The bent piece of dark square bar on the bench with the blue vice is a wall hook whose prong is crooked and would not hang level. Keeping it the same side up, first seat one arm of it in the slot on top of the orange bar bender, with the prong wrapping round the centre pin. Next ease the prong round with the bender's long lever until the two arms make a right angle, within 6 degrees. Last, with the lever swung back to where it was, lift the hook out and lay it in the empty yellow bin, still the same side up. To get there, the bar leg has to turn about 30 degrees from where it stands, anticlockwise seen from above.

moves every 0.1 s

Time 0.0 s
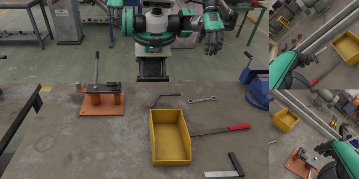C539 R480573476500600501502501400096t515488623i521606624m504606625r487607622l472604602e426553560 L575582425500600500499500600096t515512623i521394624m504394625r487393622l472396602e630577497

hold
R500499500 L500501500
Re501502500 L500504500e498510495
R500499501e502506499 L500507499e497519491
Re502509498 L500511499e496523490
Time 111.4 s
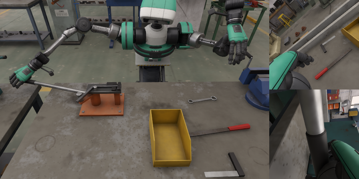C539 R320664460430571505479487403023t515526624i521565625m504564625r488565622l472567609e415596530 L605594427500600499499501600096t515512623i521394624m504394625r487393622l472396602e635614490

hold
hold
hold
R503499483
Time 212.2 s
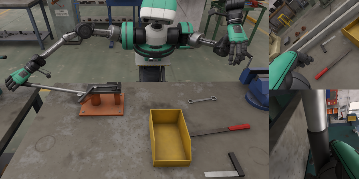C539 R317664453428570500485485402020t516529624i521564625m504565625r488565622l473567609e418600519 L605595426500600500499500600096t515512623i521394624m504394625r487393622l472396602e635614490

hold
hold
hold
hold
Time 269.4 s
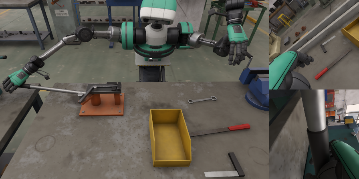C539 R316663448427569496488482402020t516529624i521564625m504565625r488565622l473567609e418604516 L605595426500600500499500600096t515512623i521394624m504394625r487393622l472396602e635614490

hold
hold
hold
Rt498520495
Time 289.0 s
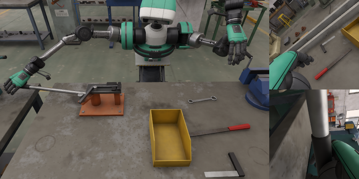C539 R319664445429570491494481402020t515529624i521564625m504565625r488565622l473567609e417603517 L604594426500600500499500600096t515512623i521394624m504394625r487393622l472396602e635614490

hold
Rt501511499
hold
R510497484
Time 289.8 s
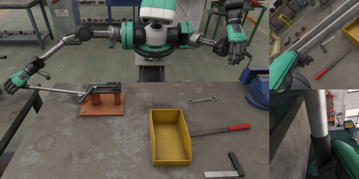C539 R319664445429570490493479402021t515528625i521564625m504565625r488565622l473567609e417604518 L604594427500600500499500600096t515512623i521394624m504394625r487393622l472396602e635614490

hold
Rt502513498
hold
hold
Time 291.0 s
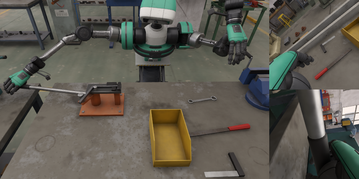C539 R319664445431571488491475404020t516529624i521564625m504565625r488565622l473567609e416605519 L604594427500600499499501600096t515512623i521394624m504394625r487393622l472396602e635614490

hold
hold
hold
hold
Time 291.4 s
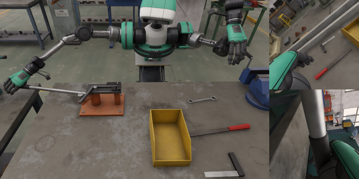C539 R319664445430571489492477403022t515528625i521564625m504565625r488565622l473567609e416604518 L604594427500600499499501600096t515512623i521394624m504394625r487393622l472396602e635614490

hold
Rt501514497
hold
Rt501514497
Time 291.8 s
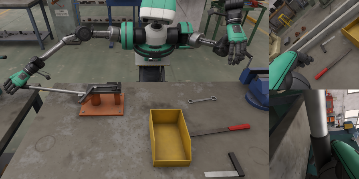C539 R319664445429570490495480402020t516529624i521564625m504565625r488565622l473567609e417604518 L604594426500600500499500600096t515512623i521394624m504394625r487393622l472396602e635614490

R510498484
R510498484t500512498
hold
Rt499512498
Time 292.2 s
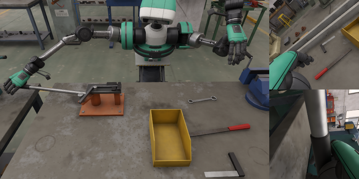C539 R319664445429570490495481402020t516529624i521564625m504565625r488565622l473567609e417604517 L604594426500600500499500600096t515512623i521394624m504394625r487393622l472396602e635614490

hold
hold
Rt500512498
hold
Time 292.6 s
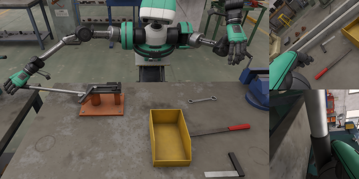C539 R319664445430570490494481402020t515529624i521564625m504565625r488565622l473567609e418604516 L604594426500600500499500600096t515512623i521394624m504394625r487393622l472396602e635614490

hold
hold
hold
hold
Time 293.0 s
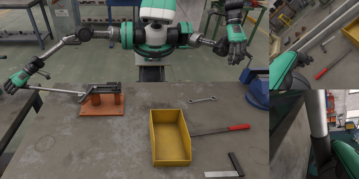C539 R319664445430570490494481402020t515529624i521564625m504565625r488565622l473567609e418603516 L604594426500600500499500600096t515512623i521394624m504394625r487393622l472396602e635614490

hold
hold
hold
hold
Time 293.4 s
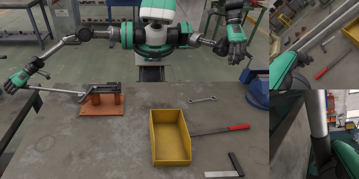C539 R319664445430571490494481402020t514529624i521564625m504565625r488565622l473567609e418603516 L604594426500600500499500600096t515512623i521394624m504394625r487393622l472396602e635614490

Rt501511498
hold
hold
hold
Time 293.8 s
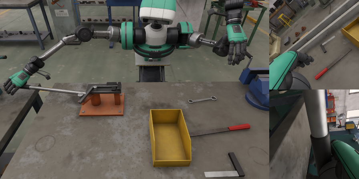C539 R319664445430571490494481402020t515530624i521564625m504565625r488565622l473567609e418603516 L604594426500600500499500600096t515512623i521394624m504394625r487393622l472396602e635614490

hold
hold
Rt502510499
hold
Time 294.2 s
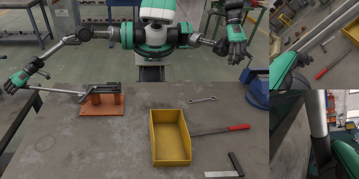C539 R319664445430571491494481402020t515529624i521564625m504565625r488565622l473567609e418603516 L604594426500600500499500600096t515512623i521394624m504394625r487393622l472396602e635614490

hold
R510497484
hold
Rt502512498
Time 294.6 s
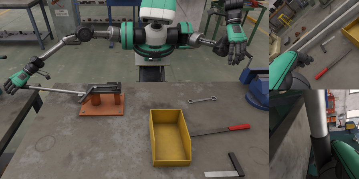C539 R319664445430571491494481402021t515528625i521564625m504565625r488565622l473567609e418603516 L604594426500600500499500600096t515512623i521394624m504394625r487393622l472396602e635614490

hold
hold
R509497483
hold
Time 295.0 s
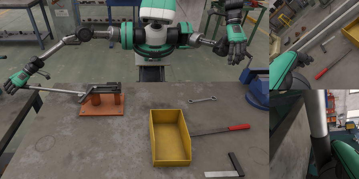C539 R319664445430571491494481402021t515529625i521564625m504565625r488565622l473567609e418604515 L604594426500600500499500600096t515512623i521394624m504394625r487393622l472396602e635614490

hold
hold
hold
Rt501512498
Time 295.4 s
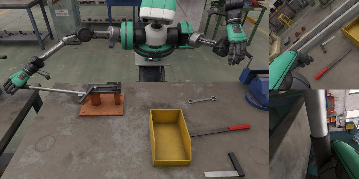C539 R319664445430570490495481402021t516529625i521564625m504565625r488565622l473567609e418604516 L604594427500600500499500600096t515512623i521394624m504394625r487393622l472396602e635614490

hold
hold
hold
hold
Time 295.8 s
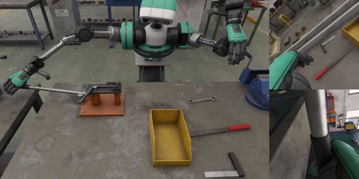C539 R319664445429570490495481402021t516529625i521564625m504565625r488565622l473567609e418604516 L604594427500600500499500600096t515512623i521394624m504394625r487393622l472396602e635614490

hold
hold
hold
Rt500512497 L501503494
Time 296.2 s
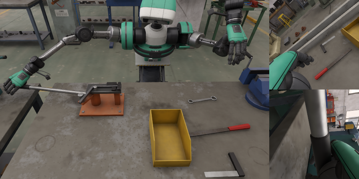C539 R319664445429570490495481402021t516529625i521564625m504565625r488565622l473567609e418604516 L604594427500600500499500600096t515512623i521394624m504394625r487393622l472396602e635614490

hold
hold
hold
R510498484
